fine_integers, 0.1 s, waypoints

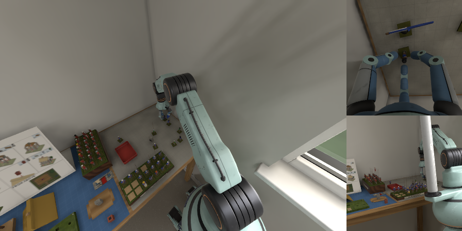R 558 -202 42, -9 -1 -100, 57 82 -7, 33, tips 0 -25 146, 21 12 147, -21 12 147. Base. Head -41 46. Camera 34 157 698, 53 -46 -72, -65 -76 0
55801,-20249,4243,-9126,-29153,639,3281,0,-2451,14649,2136,1238,14689,-2077,1205,14690,0,0,0,-7128,8010

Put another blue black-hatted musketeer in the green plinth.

55812,-20254,3412,-9134,-29188,640,3286,0,-2413,14646,2171,1246,14686,-2082,1221,14685,23,-63,0,-7124,8010
